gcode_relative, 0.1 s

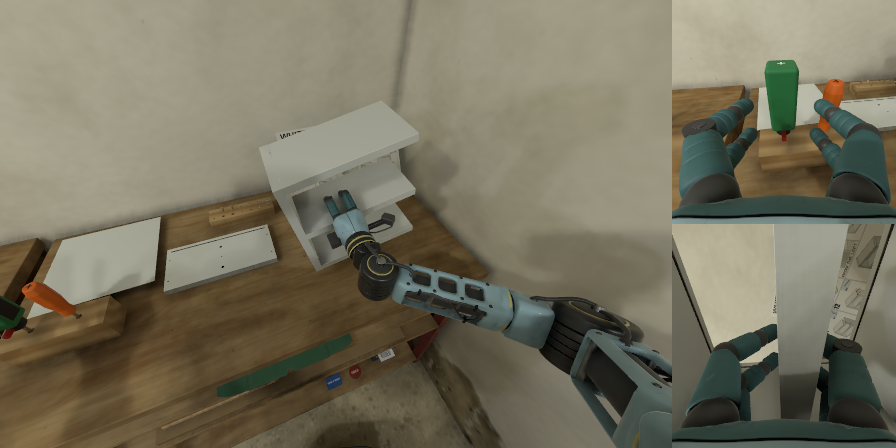R 598 -28 231, 96 28 0, 6 -22 -97, 10, tips 18 -10 129, 19 16 131, -19 16 131, -19 -10 129. L 331 617 182, 96 20 -18, 20 -98 -2, 62, tips 19 39 131, 19 -40 131, -19 -39 131, -19 39 131. Base. Head -3 45. Camera 137 -3 612, 71 -4 -70, -5 -100 0

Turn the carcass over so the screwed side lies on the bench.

T1 G91 G1 X-0.4 Y-0.3 Z-4.0 A-4.7 B-1.3 C0.0 S0.0
T2 G91 G1 X0.0 Y0.0 Z0.0 A0.0 B0.0 C0.0 S62.0
